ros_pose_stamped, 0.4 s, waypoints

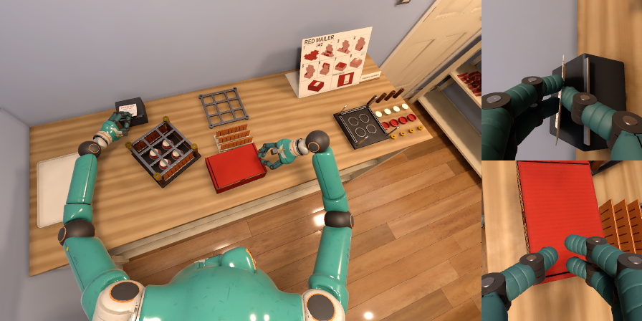R 512 -114 208, 7 58 -81, 91 30 30, 6, tips 0 -12 146, 12 11 147, -12 11 147. L 696 488 119, 91 -21 -35, -38 -15 -91, 0, tips 0 6 144, 12 -6 145, -12 -6 147. Base. Camera 151 17 974, 41 -5 -91, 6 -99 8
right_pose: {position: {x: 0.5125, y: -0.1136, z: 0.2079}, orientation: {x: -0.524, y: -0.794, z: -0.277, w: 0.137}}
right_gripper: {position: 0.0062}
right_thumb: {thumb_x: 0.0000, thumb_y: -0.0122, thumb_z: 0.1457}
right_index: {index_x: 0.0115, index_y: 0.0109, index_z: 0.1467}
right_middle: {middle_x: -0.0115, middle_y: 0.0113, middle_z: 0.1470}
left_pose: {position: {x: 0.6964, y: 0.4882, z: 0.1191}, orientation: {x: -0.583, y: 0.579, z: -0.486, w: 0.299}}
left_gripper: {position: 0.0000}
left_thumb: {thumb_x: 0.0000, thumb_y: 0.0057, thumb_z: 0.1442}
left_index: {index_x: 0.0115, index_y: -0.0059, index_z: 0.1455}
left_middle: {middle_x: -0.0115, middle_y: -0.0064, middle_z: 0.1466}
base: {forward: 0.0000, left: 0.0000, turn_left: 0.000}

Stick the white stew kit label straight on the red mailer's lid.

right_pose: {position: {x: 0.5122, y: -0.1138, z: 0.2080}, orientation: {x: -0.524, y: -0.794, z: -0.277, w: 0.136}}
right_gripper: {position: 0.0066}
right_thumb: {thumb_x: 0.0000, thumb_y: -0.0125, thumb_z: 0.1458}
right_index: {index_x: 0.0115, index_y: 0.0114, index_z: 0.1470}
right_middle: {middle_x: -0.0115, middle_y: 0.0112, middle_z: 0.1470}
left_pose: {position: {x: 0.6810, y: 0.4790, z: 0.2047}, orientation: {x: -0.531, y: 0.568, z: -0.511, w: 0.366}}
left_thumb: {thumb_x: 0.0000, thumb_y: -0.0053, thumb_z: 0.1382}
left_index: {index_x: 0.0115, index_y: 0.0031, index_z: 0.1415}
left_middle: {middle_x: -0.0115, middle_y: 0.0047, middle_z: 0.1416}
base: {forward: -0.0001, left: -0.0002, turn_left: 0.000}
